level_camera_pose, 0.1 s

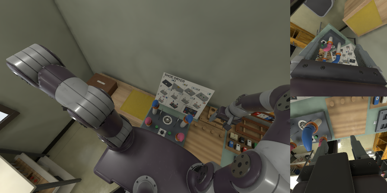R 415 636 223, 0 100 0, 89 0 -46, 65. L -296 639 309, 44 90 6, -14 1 99, 94. Base. Camera 991, 0 85 53, 100 0 0
R604659306500600500589500454065 L426660327544590506486501599094 B500500500

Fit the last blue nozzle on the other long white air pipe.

done
